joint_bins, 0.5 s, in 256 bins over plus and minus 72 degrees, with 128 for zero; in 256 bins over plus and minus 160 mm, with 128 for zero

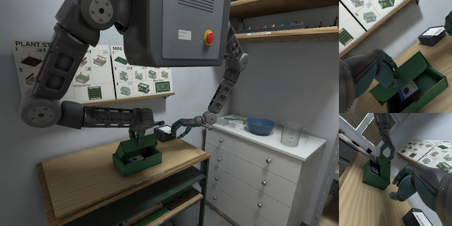R joints 24 69 -102 93 39 47 -10, 245 -246 1009, 35 48 -80, 32 75 58, 26, tips 15 27 124, 21 67 125, 4 68 125, -12 68 122. L joints 23 30 -101 113 -35 -79 95, 261 0 1039, 25 -6 -97, -94 21 -25, 28, tips 15 -26 124, 21 -69 125, 4 -68 125, -12 -64 122. Torso joints 697. Base. Camera -505 443 1446, 73 -62 -29, -64 -77 2

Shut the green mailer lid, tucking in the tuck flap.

112 119 135 117 161 155 111 68 128 128 128 128 128 128 128 128 128 128 128 128 121 122 118 108 94 123 149 34 129 125 128 128 130 128 128 128 128 128 129 128 128 128 128 128
